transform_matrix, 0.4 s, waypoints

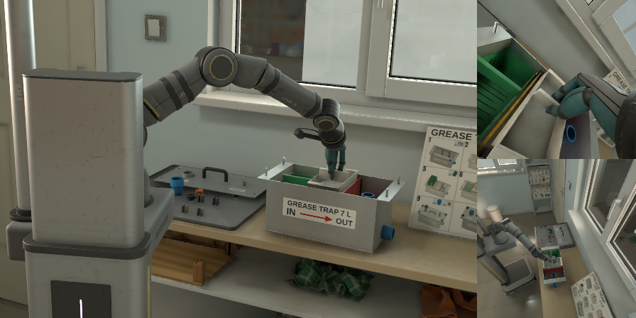R 403 -487 168, 5 0 -100, 91 -42 4, 4, tips 12 28 105, 18 44 106, 4 46 105. Base. Camera -1311 -408 692, 96 10 -28, 11 -99 3
matrix: 0.421 0.906 0.047 0.403 0.907 -0.421 0.001 -0.487 0.021 0.042 -0.999 0.168; gripper: 0.004; thumb: 0.012 0.028 0.105; index: 0.018 0.044 0.106; middle: 0.004 0.046 0.105
base: 0.000 0.000 0.000

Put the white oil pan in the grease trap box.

matrix: 0.422 0.907 -0.009 0.403 0.907 -0.422 0.022 -0.487 0.017 -0.017 -1.000 0.159; gripper: 0.000; thumb: 0.012 0.035 0.103; index: 0.017 0.039 0.105; middle: 0.004 0.044 0.104
